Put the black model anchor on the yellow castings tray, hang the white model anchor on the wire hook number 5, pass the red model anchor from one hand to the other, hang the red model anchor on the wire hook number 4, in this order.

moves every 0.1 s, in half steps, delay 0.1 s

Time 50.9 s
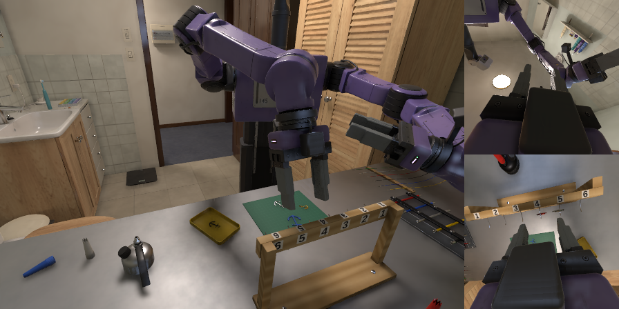C525 R532562338515594468406503466059e475491422 L560536369415476547450514415042e626536424

R492442520
R492458516
R496472510
hold
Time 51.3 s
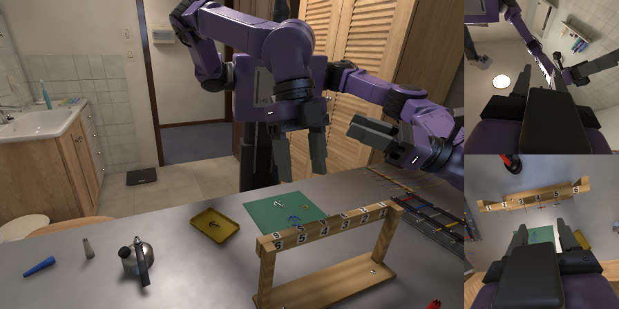C525 R530551342515594468406503465059e472485426 L560535369415476547450514415042e626536424

hold
hold
R500500500
hold
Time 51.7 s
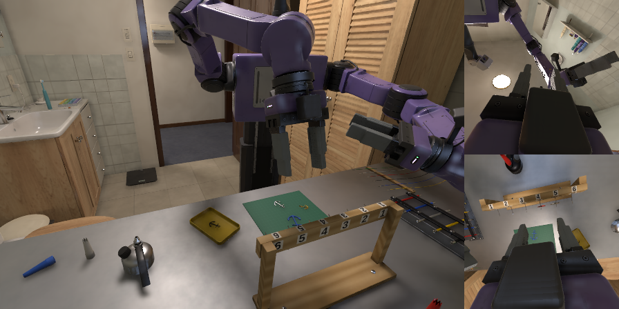C525 R530549342515594468406503465059e472484426 L560536369415476546450514415042e626536424

hold
hold
hold
hold
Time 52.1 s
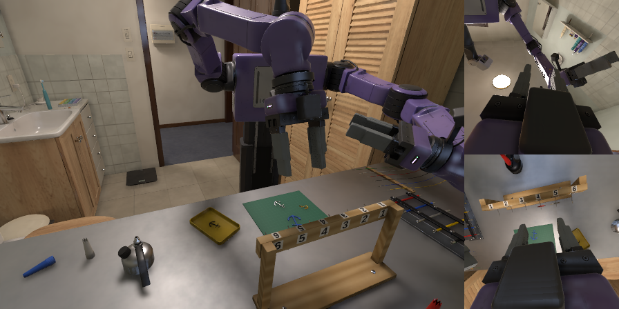C525 R530549342515594468406503465059e472484426 L560536369415476546450514415042e626536424

hold
hold
hold
hold
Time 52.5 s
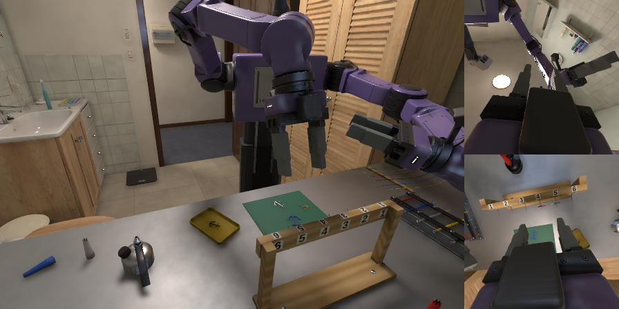C525 R530549342515594468406503465059e472484426 L560536369415476546450514415042e626536424

done
